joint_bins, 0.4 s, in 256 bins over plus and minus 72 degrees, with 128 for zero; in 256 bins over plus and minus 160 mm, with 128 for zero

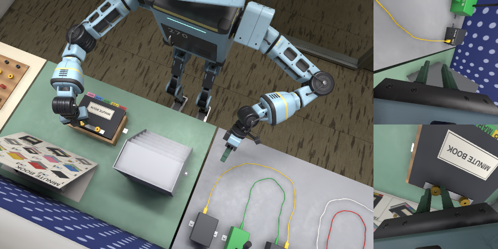R joints 84 34 -66 61 -111 91 165, 603 -316 100, 1 0 -100, -62 79 -1, 24. L joints 58 76 -57 126 37 -53 -35, 495 347 165, 73 -8 -68, 68 -8 73, 30. Torso joints 483. Base. Camera 793 277 1324, -30 -11 -95, -41 91 2

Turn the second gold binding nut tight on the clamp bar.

128 128 128 128 128 128 128 90 128 128 128 128 128 128 128 71 128 128 128 128
